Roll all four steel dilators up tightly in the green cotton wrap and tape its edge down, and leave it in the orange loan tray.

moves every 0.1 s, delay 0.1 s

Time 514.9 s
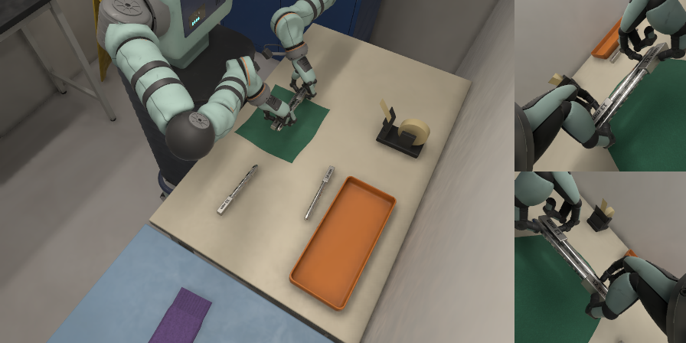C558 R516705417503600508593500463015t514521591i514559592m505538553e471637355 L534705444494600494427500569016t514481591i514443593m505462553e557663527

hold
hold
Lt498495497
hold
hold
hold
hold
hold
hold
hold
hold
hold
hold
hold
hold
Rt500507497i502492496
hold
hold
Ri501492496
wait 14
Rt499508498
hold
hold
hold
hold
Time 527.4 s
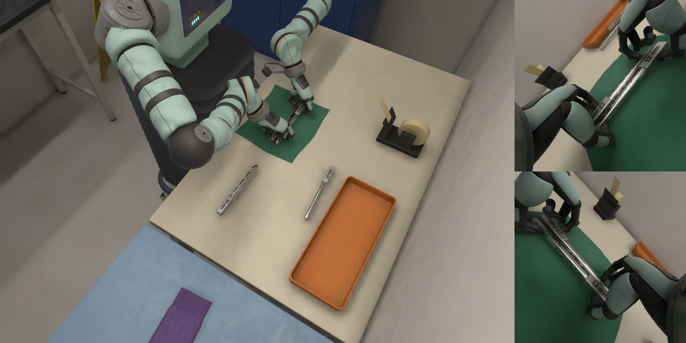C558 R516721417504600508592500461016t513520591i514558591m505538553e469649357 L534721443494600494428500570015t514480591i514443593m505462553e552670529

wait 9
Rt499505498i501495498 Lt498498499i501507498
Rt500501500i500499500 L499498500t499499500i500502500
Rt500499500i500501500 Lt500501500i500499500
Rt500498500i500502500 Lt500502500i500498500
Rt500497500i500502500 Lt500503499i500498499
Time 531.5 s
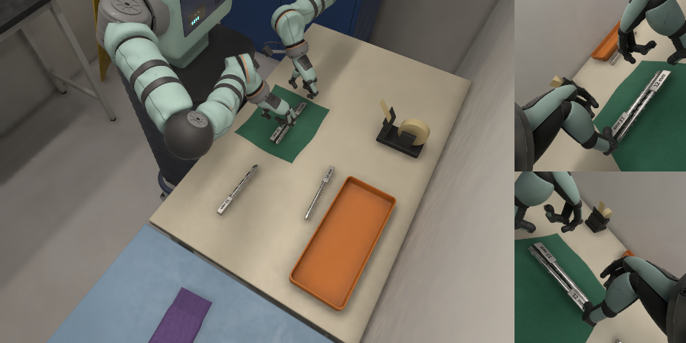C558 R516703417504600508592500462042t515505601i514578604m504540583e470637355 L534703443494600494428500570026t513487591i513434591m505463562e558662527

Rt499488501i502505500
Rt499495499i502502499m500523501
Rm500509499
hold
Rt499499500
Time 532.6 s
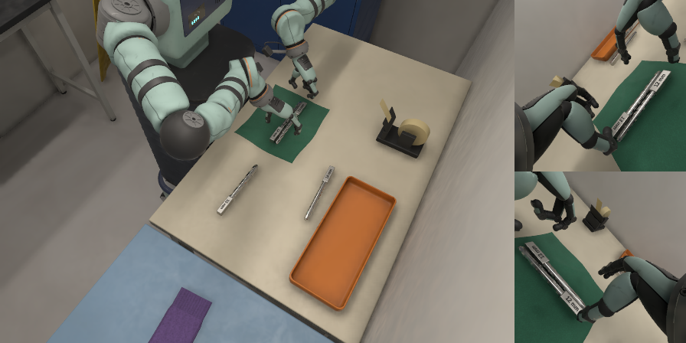C558 R520703411503600507592500461063t513502604i518577606m503579605e467634352 L534703443494600494428500570026t513487591i513434591m505463562e558662527

R527500462498502501500t500514500i500490499m500488500e493489495
R527500461498502501500t500508500i500489500m500488500e495491497
R526500461498502500500t500505500i500489500m500489500e497493498
R526500461498503500500t500503500i500495500m500495500
R526500462497503501500t500503500i500496500m500497500
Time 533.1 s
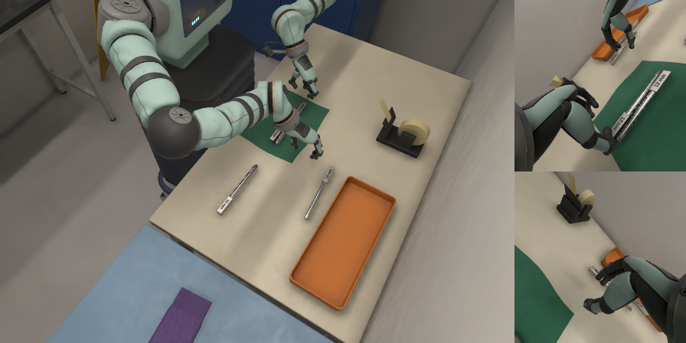C558 R534704391501600504591501458036t513515604i518565605m503564605e465629351 L534703443494600494428500570026t513487591i513434591m505463562e558662527

R526500463t500499500i500499500m500500501
R521499469498501500500t500503500i500496500m500498500
R515499478498502500500t500501500i500499500m500499500
R508499489t500506499i500497499m500498499
R502498497t500501500i500501500m500499500
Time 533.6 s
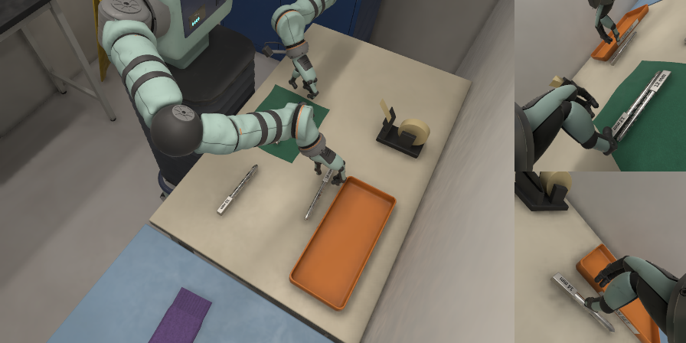C558 R547705373499600500589501454030t513518605i517560605m503560605e467629352 L534703443494600494428500570026t513487591i513434591m505463562e558662527

Rm500501500
Rm500501500
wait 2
R499499501
R499500502
hold
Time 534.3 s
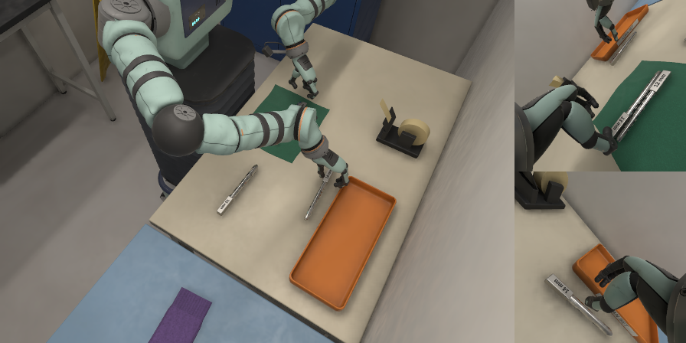C558 R548705372500600500589500454029t513519604i517560605m503561605e467629352 L534703443494600494428500570026t513487591i513434591m505463562e558662527

hold
hold
R492508503500501500500
R486517504e496510499
R488520504500501499500e498512500
R493520503
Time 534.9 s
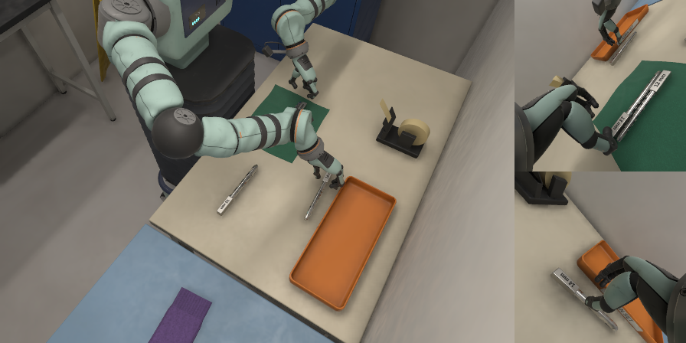C558 R545709373500600500588500453029t513519604i517560605m503561605e466632351 L534703443494600494428500570026t513487591i513434591m505463562e558662527

R496518501500501500500
R498513500
R499506501
hold
hold
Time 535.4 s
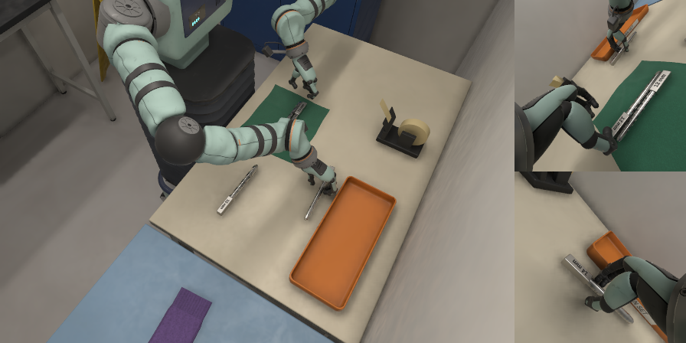C558 R544718374500600500588500452029t513519604i517560605m503561605e466637352 L534703443494600494428500570026t513487591i513434591m505463562e558662527

hold
hold
R500498500
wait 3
Rt500506500i500495500m500495500
Rt500511500i500489500m500489500
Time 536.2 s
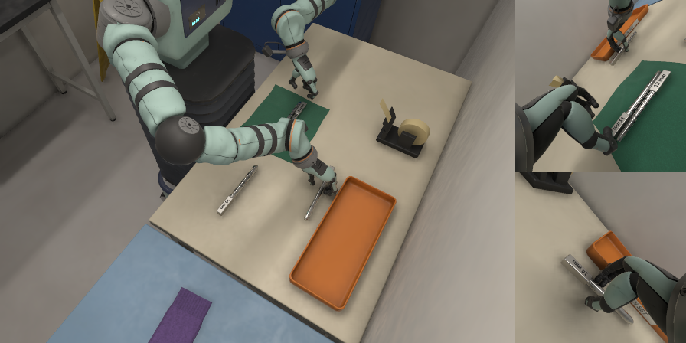C558 R544718374500600500588500452029t513519604i517560605m503561605e466637352 L534703443494600494428500570026t513487591i513434591m505463562e558662527

Rt500508500i500491500m500491500
Rt500503499i500499499m500501499
Rt501505497i500499498m500503499
Rt501511495i500496497m500501498
R499494500t502517494i500489497m500493498
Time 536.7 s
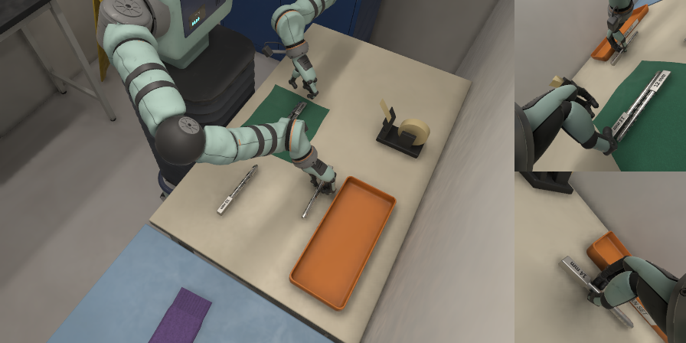C558 R544718374500600500588500452014t513527604i518553605m503555604e466637352 L534703443494600494428500570026t513487591i513434591m505463562e558662527

R499486500t501514496
R498478501t501509498m500495500
R495471501t500502500i499497500
R484473501t500503499i499496499
R473484502500501500500t499491504i500502502m500500502e483486492
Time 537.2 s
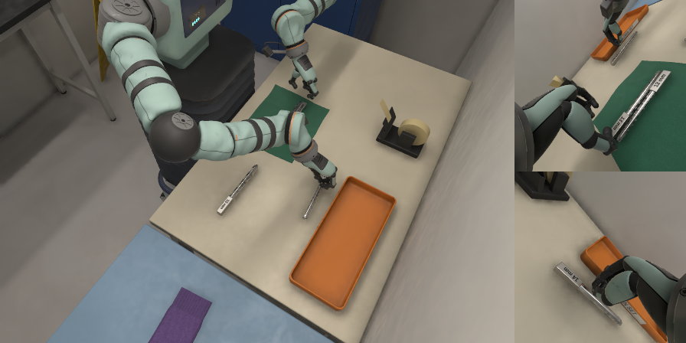C558 R543709374500600500588500452000t514539601i518547603m503549603e464632350 L534703443494600494428500570026t513487591i513434591m505463562e558662527

R480494502t500496502i500501501m500501501
R493498501t500492503i501502501m500501501
Rm500500501
hold
R502501500t500492500i500507500m500506500
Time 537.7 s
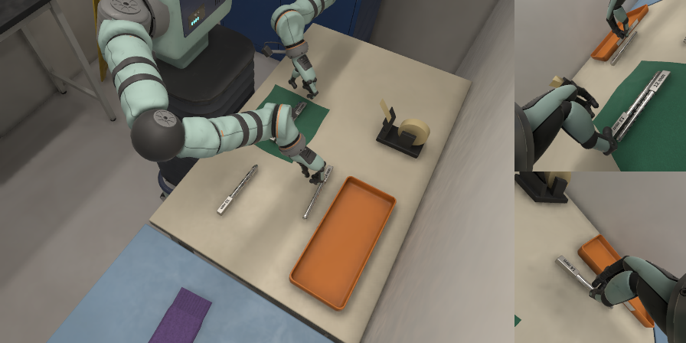C558 R536705374500600500587500451005t513532604i518549605m503550605e459628348 L534703443494600494428500570026t513487591i513434591m505463562e558662527

R507505500500499500500t500487501i500512501m500511500
R512509499500498500500t500489500
R514511498500497500500i500507500
R512512498t500497500
R508512499
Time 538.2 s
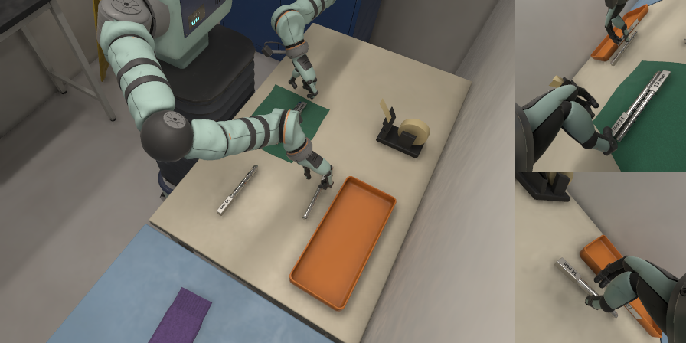C558 R540710373500600500589500454028t513519604i518560606m503560605e463631350 L534703443494600494428500570026t513487591i513434591m505463562e558662527

R505511500499499499500
R501511500
R499510501500500500500
R499508501
R499505500
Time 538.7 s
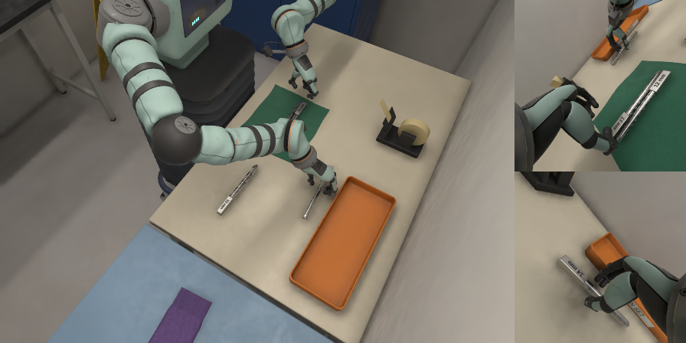C558 R543717373500600500589500455030t513518605i518561605m503560606e465636352 L534703443494600494428500570026t513487591i513434591m505463562e558662527

hold
hold
R499501501
R499503501
hold
hold
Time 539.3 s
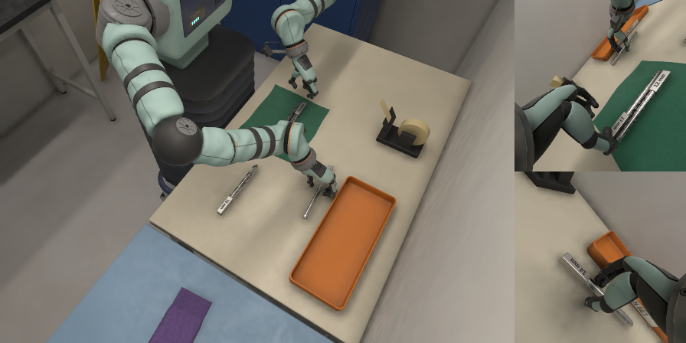C558 R543718373500600500589500454030t513518605i518561605m503560605e465638352 L534703443494600494428500570026t513487591i513434591m505463562e558662527

hold
R499501500t500506500i500495500m500494500
R499499500t500512500i500490500m500489500
Ri500489500m500489500
Rt500506499i500498500m500499500
Rt501509496i499497498m500499498
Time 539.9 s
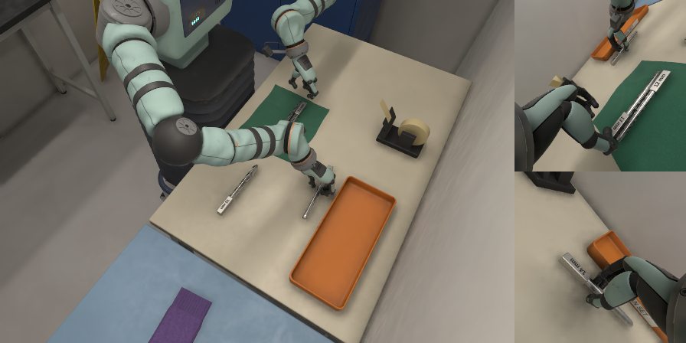C558 R543718373500600500589500454015t512525605i518553605m503552606e465637352 L534703443494600494428500570026t513487591i513434591m505463562e558662527

Rt502514494i499494497m500498498
R500499501t502514495i499492497m500497498
Rt501513496i500491497m500495498
R499498501t501512496
R499497501
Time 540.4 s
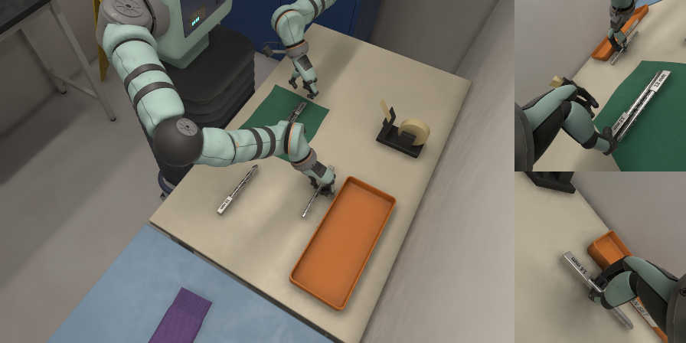C558 R543719373500600500589500454010t513530603i517552604m503552604e465638352 L534703443494600494428500570026t513487591i513434591m505463562e558662527

R499490501i499491497
R499481501e500486498
R496473500e497480496
R491470501
R476477502500501500500
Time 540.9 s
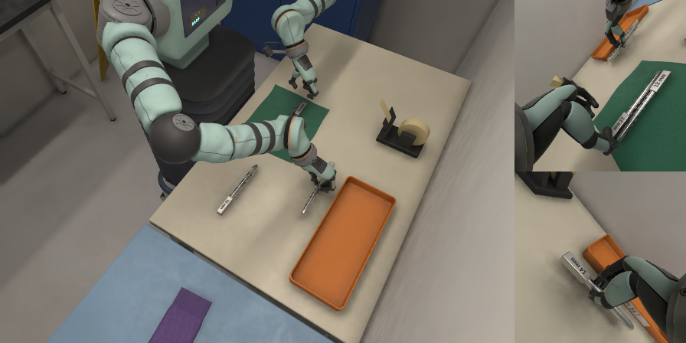C558 R543712373500600500589500455010t513530603i517552604m503552604e464632351 L534703443494600494428500570026t513487591i513434591m505463562e558662527

R460487503500503500500
R451493504500504500500
R449496504500503500500
R449498504500503501500e468494493
R450499504500503501500e467493494
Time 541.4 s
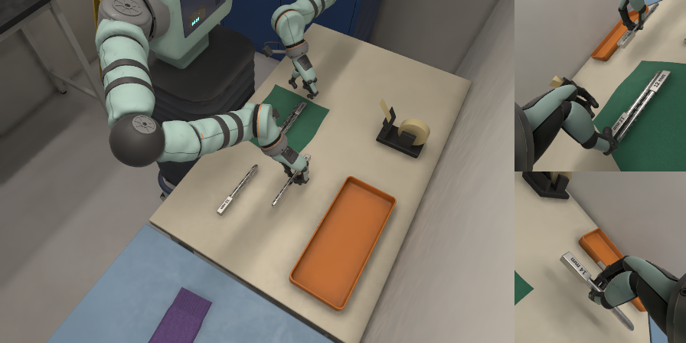C558 R522705374501600500587499450010t513530603i517552604m503552604e448628344 L534703443494600494429500570026t513487591i513434591m505463562e558662527

R451499504500503501500t500513496e466496496
R452499504500503501500e466497498
R460499504500503500500e471497499
R470499503500502500500
R484499502t501514495i500491498m501495499
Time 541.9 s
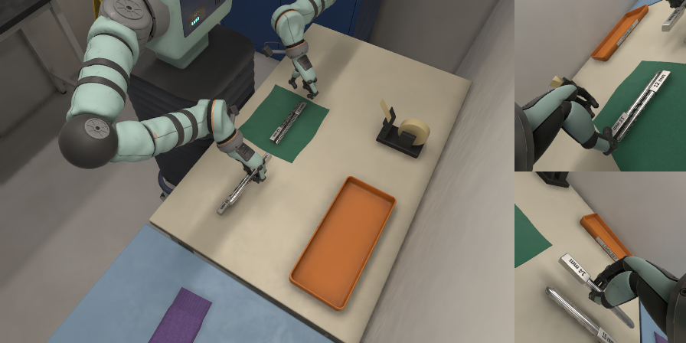C558 R495705375501600500584499445010t512529604i517551604m503552604e428625342 L533703443494600494429500570026t513487591i513434591m505463562e558662527

hold
hold
Rt501515494i500490497m500494498
R500499500
R504507495
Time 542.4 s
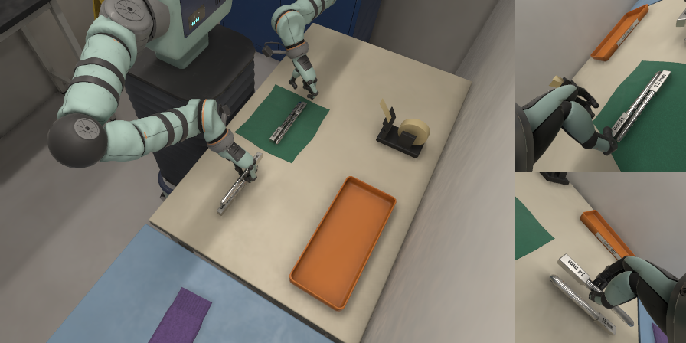C558 R493705375500600500584500445009t512529604i517551605m504551605e427625342 L534703443494600494428500570026t513487591i513434591m505463562e558662527

R509516490501500501500
R509520491
R506519495t502516495
R502516499
R500512500
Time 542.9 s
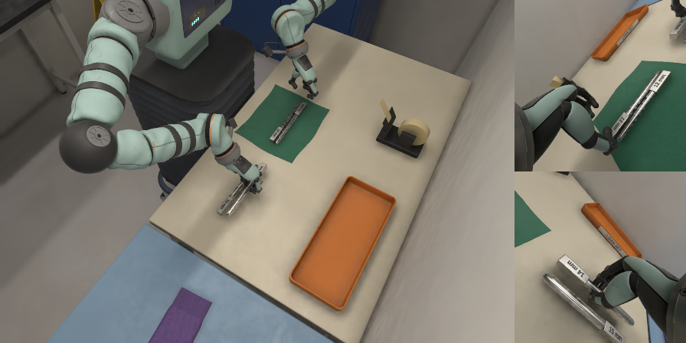C558 R497715371499600501584501445009t512529604i518550605m503551605e431631342 L534703443494600494428500570026t513487591i513434591m505463562e558662527

R499506501
hold
hold
Rt501508497i500495498m500497499 Lt500504501i500494502
R500498502t500500499i500499500m500499500 L498499499t500510507i500489509
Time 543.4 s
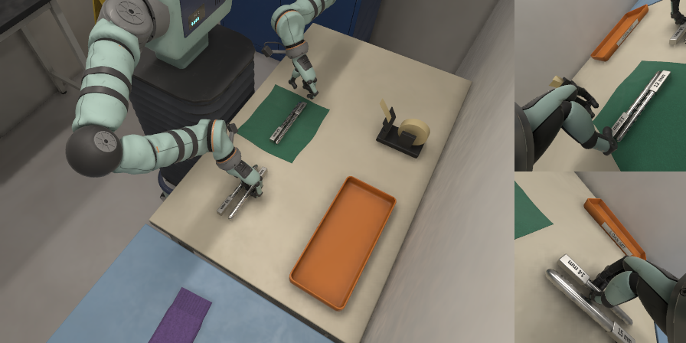C558 R497718371499600501584501445009t512529604i518550605m503551605e431632342 L534703443494600494428500570027t513488591i513434592m505463562e558662527

R500497502t500499500i500501500m500501500 L493499489t500511509i500491509
R499494501t500499500i500502500m500502500 L486499477i500493506
R499486500t500499500i500503500m500503500e500489500 L480500467
R498477499t500497500i500503500m500503500 L476501461
R493473494501498499500t501495500i500503500 L474500458
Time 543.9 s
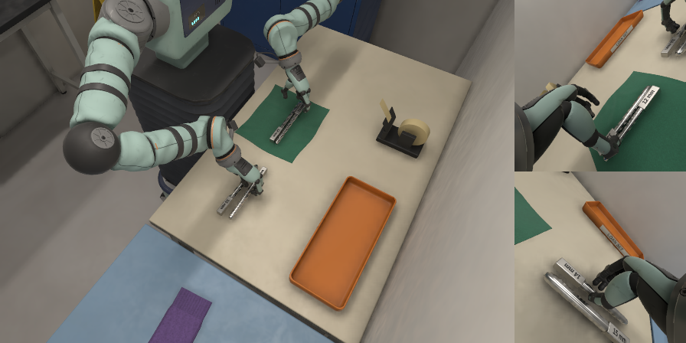C558 R497714371500600501584501445014t511527604i518553605m503554605e431630342 L527703431494600494428499570043t513499600i513423600m505463562e556666515

R486474487502495499500t501496500m500502500 L474500458
R477482479503491498500i500502500 L474499458e481502453
R471492473504489497500 L474499458e480498455
R474497475504490498500 L474500458e476498458
R481498482503493498500 L475500458e474497460
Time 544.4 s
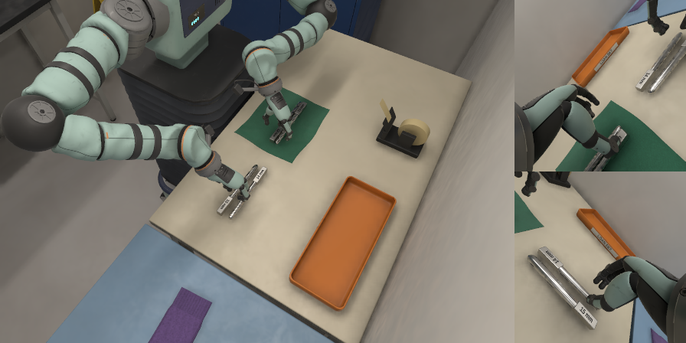C558 R485705359503600507591501459021t512523604i518556605m503556605e409615346 L512704405494600495428499570043t513499600i513422600m505463562e543668483

R490498491 L476500458e472494462
R497498498500499500500 L477500460e472491465
L481499468e479486471
L486499478e487483478
L492499489e493488488
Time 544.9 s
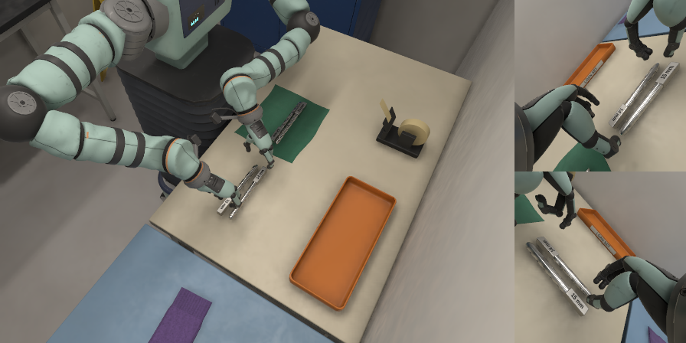C558 R483705357503600508592500462021t512523604i518556605m503556605e405613348 L502705386494600495428499570043t513499600i513422600m505463562e532664468

L497498497
L500498501
hold
hold
hold
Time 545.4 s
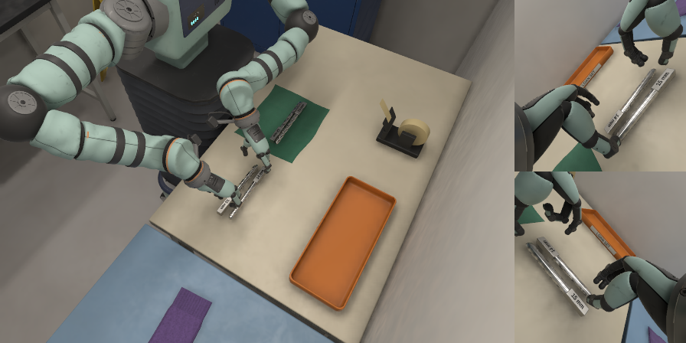C558 R483705357503600508592500462021t512523604i518556605m503556605e406613348 L501705384494600494428500570043t513499600i513422600m505463562e530661465

L500498502
L501498502
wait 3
Rt500499501i499502501
Rt500492502i499510502m500493495
Rt500481502i497521502m501484481
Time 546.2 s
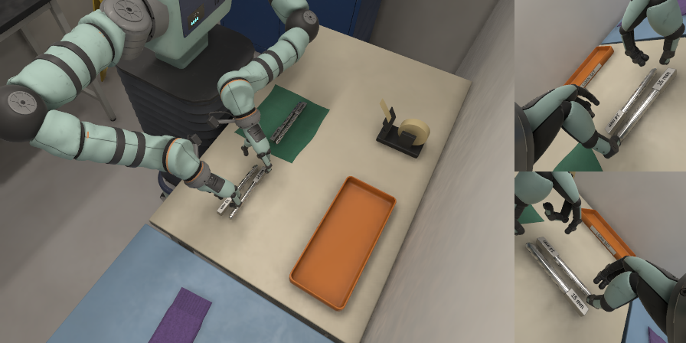C558 R483705357503600508592500462022t512522604i518557605m503556605e406613348 L501705384494600494428500570043t513499600i513422600m505463562e530661465

Rt501472499i496528498m502482468
Rt501474497i496523496m502489466
Rm501495475
Rm500498490
Rm500499495
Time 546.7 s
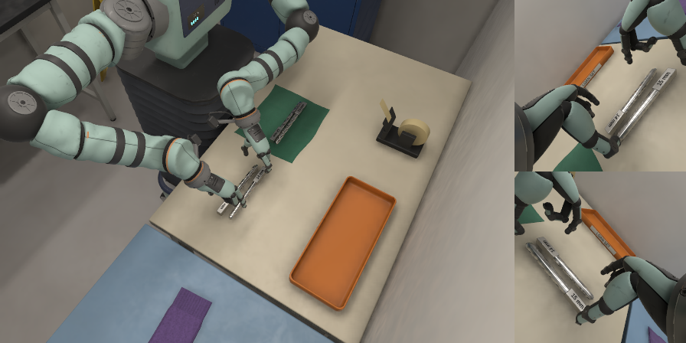C558 R483705357503600508592500462057t513493604i513587604m505537568e406613348 L501705384494600494428500570043t513499600i513422600m505463562e530661465

hold
hold
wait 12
R501507502500499500500t500503501i500497501 L499507502i500499501e501497498
R502515503t500509499i500489498 L499514503499499500500e502493496
R501516503500498500500 L500515502i500500501e501492495
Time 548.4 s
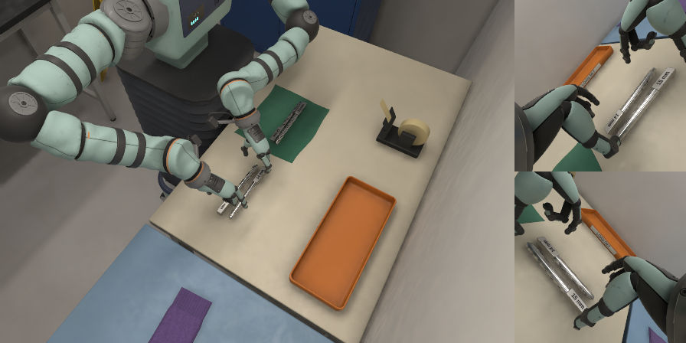C558 R483707357503600508593500462060t513490603i513588604m505536563e406614347 L501707384494600494429500570044t513499600i513422601m505463562e531660465

R501514502t500508497 L500514502500499500500e499491495
R500514502t500504501i500497500m500500499 L499515502e498491494
R499514501t500508501i500493500m500500498 L499514502e498492494
R500513502t500501499i499500500m500500499 L499513502e497498496
R500510501t499499497i500502499m500500501 L500510501e496502498
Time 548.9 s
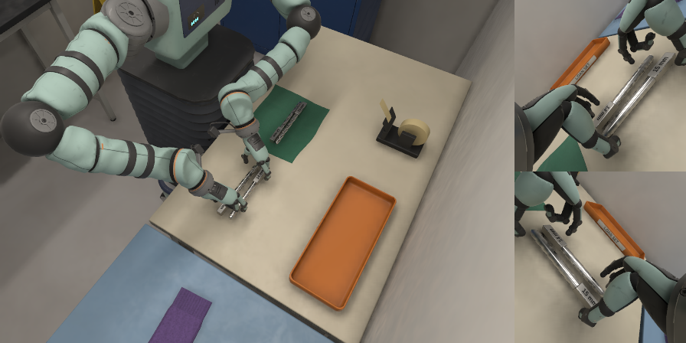C558 R484717357503600508593500464040t513503604i513574602m505536562e411621345 L501716384494600493427500569044t513499600i513422602m505463562e531656462

R500506502t498497497m500500501 L500506501
Rt500498498
Rt499499500
Rt501499500 Lt500501501
Rt500501498i500498497 Lt500499499i500503497
R499501501t501507492i500492490 L500501501t500493492i500508490
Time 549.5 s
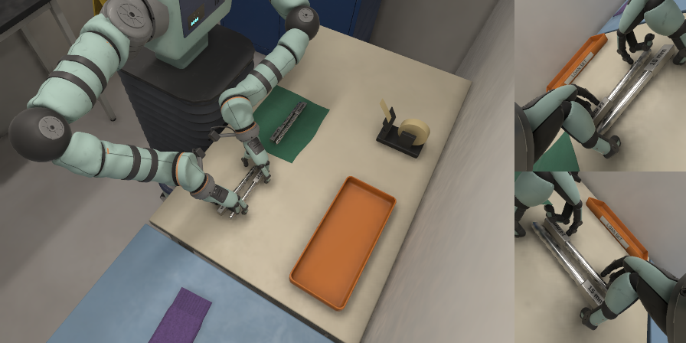C558 R484719358503600508593500464044t512501601i513578601m505536562e412623345 L501719384494600493427500569044t513499600i513422602m505463562e530657462

R499503501t501510493i500492494 L500503501t500490493i500508494
R500503501t500505499i500497500m500500499 L500504502t500495499i500503500
R501503501t500506499i500495500m500500497 L500503502t500493499i500505500m500500497
R500502501t500507499i500493499 L500503501t500502498i500500496m500500501
R500505501i501493498m500500497 L500505501t500500496i500501495m500500501
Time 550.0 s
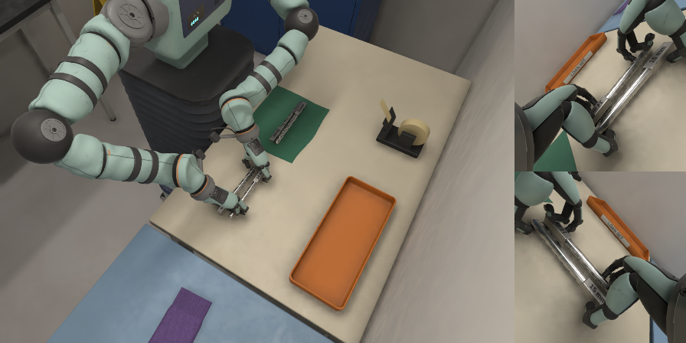C558 R484721358503600508593500464032t513509595i513570596m505536561e412624344 L501720384494600493427500569031t513491595i513430596m505463561e530657462

Ri501496499m500500497 Lt500499497i500495501
R500503500t501504499i501498498 Lt499499499i500499500
Rt501506497i501495496m500500497 Lt499496499i500504499m500500499
Rt500504497i500497497 Lt500494500i501508498m500500497
Rt501504498m500500497 L500502501t501492499i501509497
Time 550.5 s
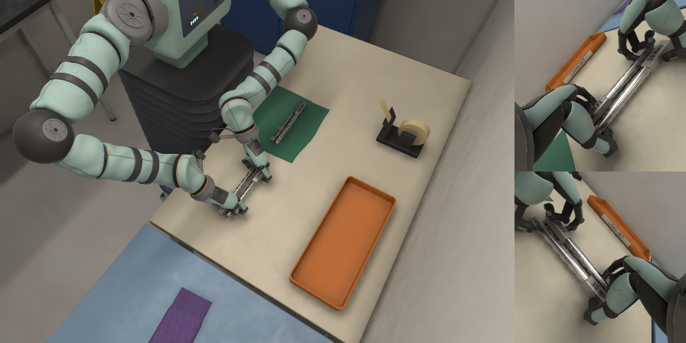C558 R483722358503600508593500464022t513515591i514563592m505537557e413625344 L501721385494600493427501569030t513489591i513431593m505464561e529658462

Rt500501500m500501498 Lt501500500i500500499m500500502
Ri500500501m500501500 Lm500500503
Rm500500502 Lt500502500i500499501m500500505
Rt500503500i500498500 Lt500495500i500500501m500499503
Rt501505499i501495499m500500501 Lt501489499
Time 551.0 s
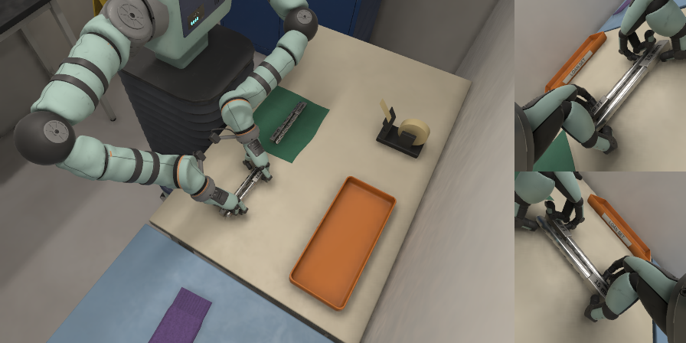C558 R484722358503600508593500464019t513518590i514561591m505537555e413625344 L501721384495600493427501569025t514487591i513434591m505464560e529658462

Rm500500498 Lt501489500
Rt501506499i501493499
hold
Rt500506499m500501498 Lt499506500i500502499m500500501
Rt500507498i501493498 Lt499506499i500505499m500500499
